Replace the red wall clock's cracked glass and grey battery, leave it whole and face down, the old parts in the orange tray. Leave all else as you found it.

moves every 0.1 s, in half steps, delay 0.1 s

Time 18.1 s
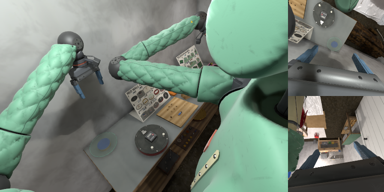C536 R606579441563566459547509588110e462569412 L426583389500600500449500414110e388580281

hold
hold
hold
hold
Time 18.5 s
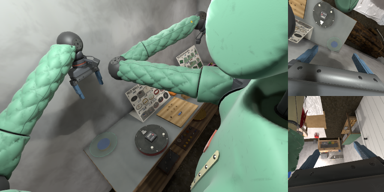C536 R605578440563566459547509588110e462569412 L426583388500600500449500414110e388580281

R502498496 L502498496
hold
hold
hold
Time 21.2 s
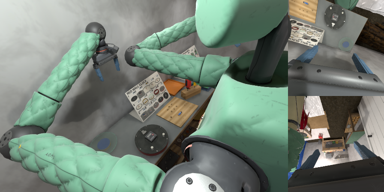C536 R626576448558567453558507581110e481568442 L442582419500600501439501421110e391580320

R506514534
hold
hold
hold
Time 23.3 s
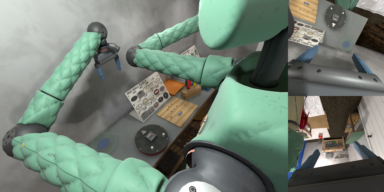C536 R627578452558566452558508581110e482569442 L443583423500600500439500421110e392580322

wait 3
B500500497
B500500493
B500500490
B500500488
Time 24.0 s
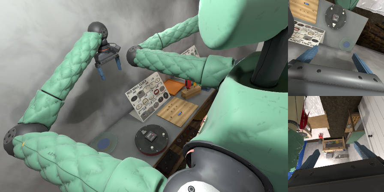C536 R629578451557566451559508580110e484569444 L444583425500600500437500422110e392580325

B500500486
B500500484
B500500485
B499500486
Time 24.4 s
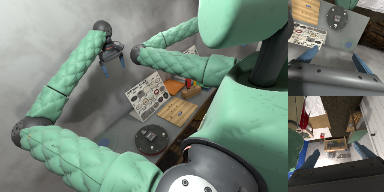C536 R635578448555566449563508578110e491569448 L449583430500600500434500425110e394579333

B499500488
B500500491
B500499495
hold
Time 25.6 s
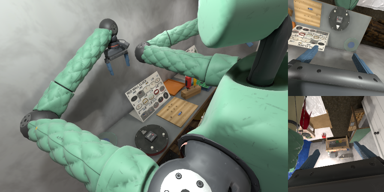C536 R640578445553566447565508575110e496568451 L454583434500600500432500427110e395579338

hold
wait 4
R504502499 L504500499
hold
hold
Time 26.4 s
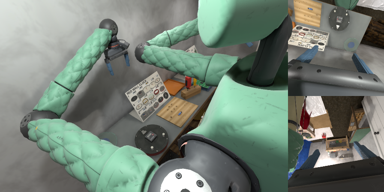C536 R640578445553566447565508575110e496568451 L454583433500600500432500427110e395579338

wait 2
R506498500 L506496500
R506486500e475512474 L506484500e498496494
R506470500e475492474 L504466499e496478495
R506456500e474482473 L504452499e498468494
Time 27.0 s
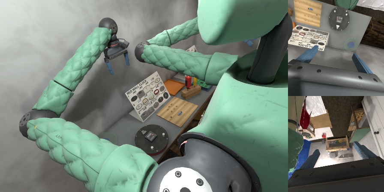C536 R640575445553566447565508575110e496565451 L454579434500600500432500427110e395576338

R504452499e475480474 L506450498e497468497
R506452500e474480473 L506450500e499464496
R506460500e474484473 L506458500e499470496
R506476500e474498473 L504476502e498484494
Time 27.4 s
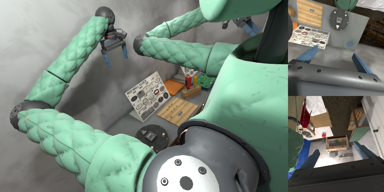C536 R640565445553566447565508575110e496557451 L454570433500600500432500427110e395568338

Re472512471 L504492502
hold
hold
hold
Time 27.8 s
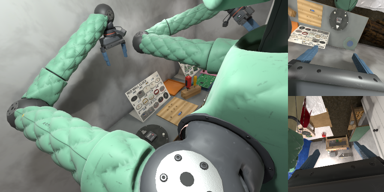C536 R640563445553566447565508575110e496553451 L454568433500600500432500427110e395565338

hold
hold
hold
R507502499500502500500
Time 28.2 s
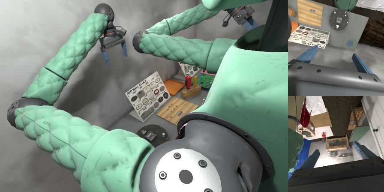C536 R640563445553566447565508575110e496553451 L454568433500600500432500427110e395565338

R507502499
R509504498502502499500
R509504498502504499500e480540480
R511504498502506499500e485548486
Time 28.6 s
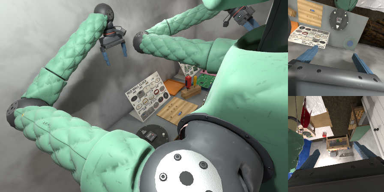C536 R641564444553566446566507574110e497554451 L454568433500600500432500427110e395565338

R513504497503508497500
R513506494502508496500
R515504493503508495500e487548485
R515506490505508496500e490552488
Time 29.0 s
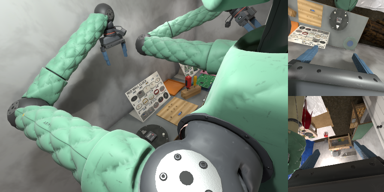C536 R642565443551565444571504570110e500560455 L454568434500600500432500427110e395565338

R516506488505510496500e491550489
R516506488503512495500e492556491
R518504490505512493500e495556491
R519508489505512493500e495562491
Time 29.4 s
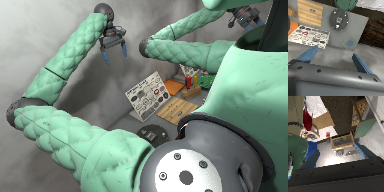C536 R644566441550565442576499565110e503564458 L454568433500600500432500427110e395565338

R522506489506514492500e500558494
R522506489506514492500e500564494
R522504486505516490500e503566495
R521504484506516489500e508566493
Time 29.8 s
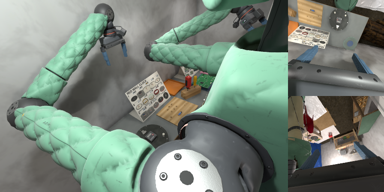C536 R648567438548564440582492556110e509573463 L454568433500600500432500427110e395565338

R522502483508516488500e508568493
R522502483508516488500e510570494
R524502482508518488500e515572495
R524502482509518486500e516572494
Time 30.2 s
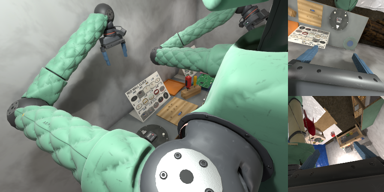C536 R652567434545563437588479543110e520586468 L454568433500600500432500427110e395565338

R525500481511518485500e522574494
R525498481511518485500e524576495
R524496482511518482500e523574490
R524494482511518482500e526576491
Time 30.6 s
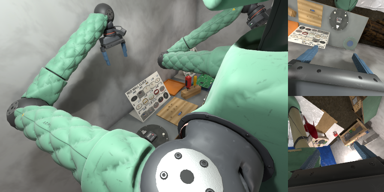C536 R656567430544563436590467530110e529595472 L454568433500600500432500427110e395565338

R524492482511518482500e535576491
R527490482513518481500e537574491
R525488481513520478500e539572490
R525486481514518477500e543572489
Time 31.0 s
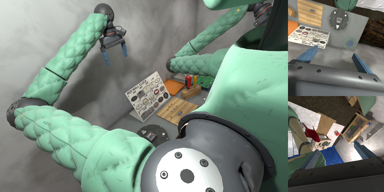C536 R661564425545562435585449511110e547609475 L454568433500600500432500427110e395565338

R524484482514516477500e546570486
R522482483514516477500e551568485
R522480483516516476500e555566484
R522478483517516474500e561564484
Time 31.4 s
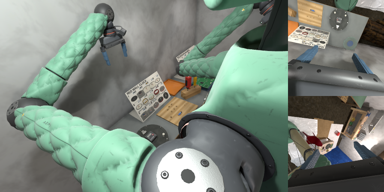C536 R665560421548560436575434494110e564620476 L454568433500600500432500427110e395565337

R521474484517516474500e563560485
R519472486516514473500e564556482
R518468487518514471500e569554482
R516468488519512470500e571548481
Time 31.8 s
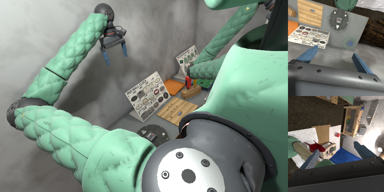C536 R668553418554557438557421477110e585628476 L454568433500600500432500427110e395565337

R513464491518510469500e571542478
R509460492518510469500e575538477
R505456493519508467500e579532479
R500454497518508466500e578528477
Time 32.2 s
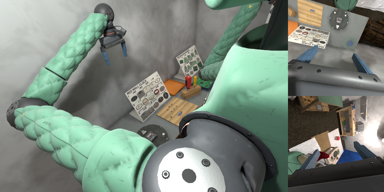C536 R669544416563551442534414461110e605633473 L454568433500600500432500427110e395565337

R490452504517506464500e574524475
R479448510516504460500e573520474
R468446515514504458500e571518475
R455448521513504457500e568512475
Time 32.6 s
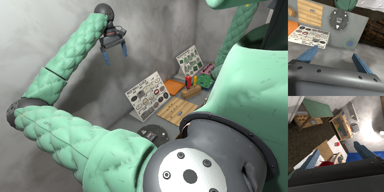C536 R663533418574537444506413450110e624635468 L454568433500600500432500427110e395565337

R441452527512504455500e563510475
R428460533512502453500e558510476
R418468537512500450500e557506474
R408478540512496447500e558502476
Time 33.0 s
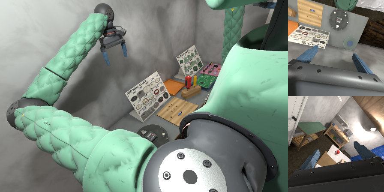C536 R646523425583512446474422443110e639636463 L454568433500600500432500427110e395565337

R406488547512492444500e554498477 L506498500
R407494557517482440500e555492481
R410500573520470438500e553482485
R420506585520458440500e547478491
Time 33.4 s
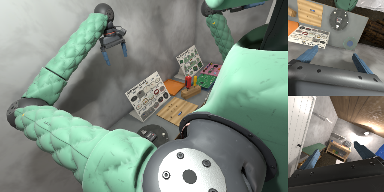C536 R627521436588483455454443432110e649636458 L454568433500600500432500427110e395565337

R430510593517450446500e537474497
R436516598514444456500e530470504
R442524601511442464500e522466507
R443532602506440471500e518470508
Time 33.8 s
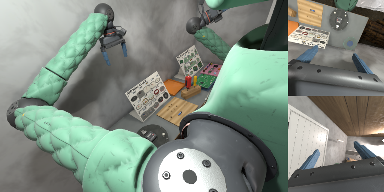C536 R609525459586450489472471409110e662631453 L454568433500600500432500427110e395565337

R440542602503438476500e515470511
R439556601500438484500e509470513
R438570599494438490500e507470515
R436584603488438492500e507470515
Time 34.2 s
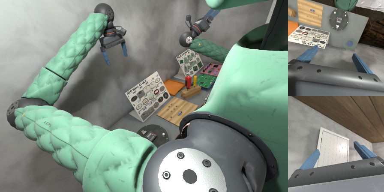C536 R597534479577439522506474404110e668626452 L454568433500600500432500427110e395565337

R439596603479442494500e502472514
R446598600470452496500e499474517
R455594595462464496500e491476521
R465584588457474493500e486482520
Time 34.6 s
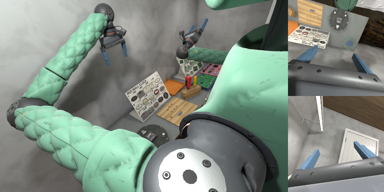C536 R581557503556446563542454422110e675616453 L454568433500600500432500427110e395565337

R470576584454480490500e481486521
R476570579451486487500e480490523
R480564575450488482500e480492520
R484564570450488482500e479494518
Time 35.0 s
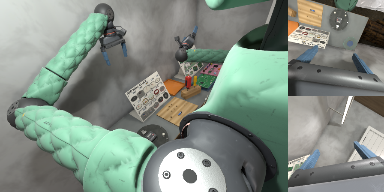C536 R574573521543467584544426448110e677609456 L454568434500600500432500427110e395565337

R487566564450490482500e477494520
R490566556453490482500e477496520
R492568552452488484500e479496518
R497568542453490485500e480500517
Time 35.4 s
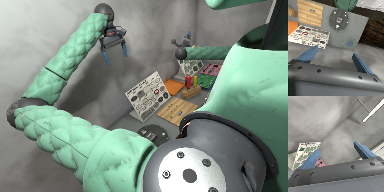C536 R570586532535491593536410478110e678603457 L454568433500600500432500427110e395565337

R500566537455490481500e480498517
R502566530455488481500e483498514
R507564523455488481500e485498513
R513564518456488480500e482500513
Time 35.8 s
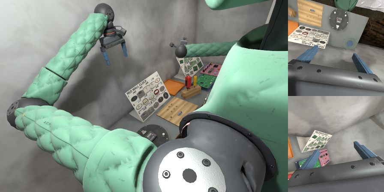C536 R568603540527523593521404518110e679592460 L454568434500600500432500427110e395565337

R519560513458490479500e485498513
R521558509458488479500e486486515
R522554504457486481500e489474515
R524550500459486483500e486492512
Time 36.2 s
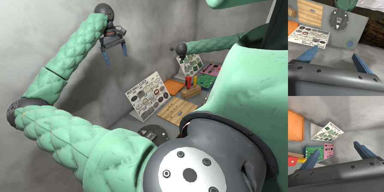C536 R569614542525545586506411545110e680582462 L454568434500600500432500427110e395565337

R523544496460486484500e484520509
R523542493461486486500e488542505
R522538492464486489500e488548505
R522534489465486490500
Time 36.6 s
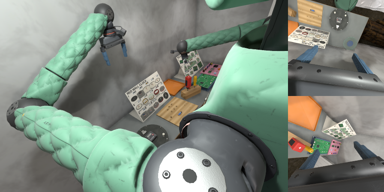C536 R571624541523566572490428569110e681566463 L454568433500600500432500427110e395565337

R521528487467486492500
R521528484469486495500
R521522484470488496500
R520516483472488498500
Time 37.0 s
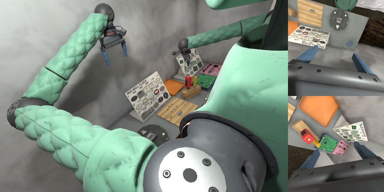C536 R574631538520581556478448583110e681559463 L454568434500600500432500427110e395565337

R517514483472488498500
R518512484473488500500
R517512483477490501500
R517506483479490503500
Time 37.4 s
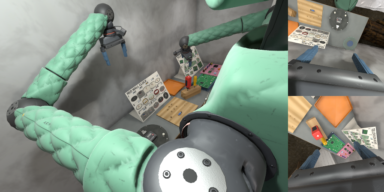C536 R575634535517590539470467590110e681553463 L454568433500600500432500427110e395565337

R517504483479492503500
R514502483480492504500
R512500484481492503500
R511498485483492504500
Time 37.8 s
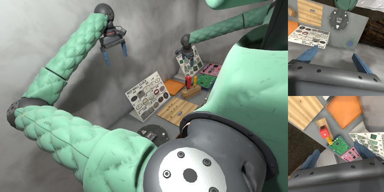C536 R576635531513596525465481592110e682547462 L454568433500600500432500427110e395565337

R509500486484492506500e498590510
R509498486487494506500e498590510
R507498486487494506500
R508496488488494505500
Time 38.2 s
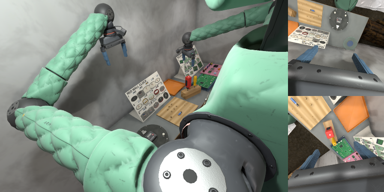C536 R577635528508599514462490592110e682545461 L454568433500600500432500427110e395565337

R508494491488494505500
R505496490491496505500
R505496490491496505500
R506496492493496504500
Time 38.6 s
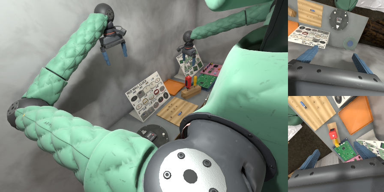C536 R577633526504600505459497591110e683542460 L454568433500600500432500427110e395565337

R506496495493498504500
R506496495495498504500
R506498495495496504500
R506498495
